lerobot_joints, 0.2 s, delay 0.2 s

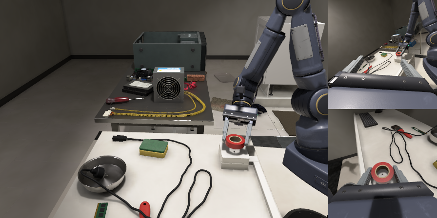R joints 33 4 -34 139 69 56 24, 311 -325 92, 73 40 -55, 48 -88 0, 61. L joints 5 23 -1 101 66 83 35, 445 62 297, -2 -100 -7, -92 5 -38, 110. Torso joints 394. Camera 937 65 567, -57 -69 -45, -77 64 -2
{"right_j1.pos": 33.0, "right_j2.pos": 4.0, "right_j3.pos": -34.0, "right_j4.pos": 138.7, "right_j5.pos": 69.2, "right_j6.pos": 55.9, "right_j7.pos": 24.0, "right_grip.pos": 55, "left_j1.pos": 5.1, "left_j2.pos": 22.7, "left_j3.pos": -0.6, "left_j4.pos": 100.8, "left_j5.pos": 66.3, "left_j6.pos": 82.5, "left_j7.pos": 34.6, "left_grip.pos": 100, "t1.pos": 394.2}

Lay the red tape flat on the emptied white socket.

{"right_j1.pos": 33.2, "right_j2.pos": 4.3, "right_j3.pos": -34.2, "right_j4.pos": 138.5, "right_j5.pos": 69.1, "right_j6.pos": 56.2, "right_j7.pos": 23.8, "right_grip.pos": 41, "left_j1.pos": 5.1, "left_j2.pos": 22.7, "left_j3.pos": -0.6, "left_j4.pos": 100.8, "left_j5.pos": 66.3, "left_j6.pos": 82.5, "left_j7.pos": 34.6, "left_grip.pos": 100, "t1.pos": 394.2}
